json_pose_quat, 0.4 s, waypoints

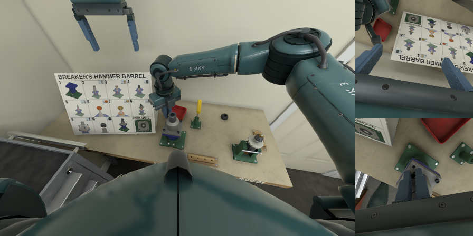R 458 47 152, 1 0 -100, 57 -82 1, 8. L 499 185 407, 0 0 -100, 0 100 0, 110. Base. Head 0 50. Camera 106 0 543, 64 0 -77, 0 -100 0
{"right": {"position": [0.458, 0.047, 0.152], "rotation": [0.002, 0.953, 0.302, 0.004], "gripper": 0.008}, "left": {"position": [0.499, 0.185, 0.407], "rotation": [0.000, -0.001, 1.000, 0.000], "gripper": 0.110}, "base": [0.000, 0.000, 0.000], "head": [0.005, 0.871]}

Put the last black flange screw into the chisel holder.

{"right": {"position": [0.458, 0.047, 0.150], "rotation": [-0.003, 0.953, 0.301, 0.033], "gripper": 0.000}, "base": [0.001, 0.000, 0.000], "head": [0.004, 0.869]}
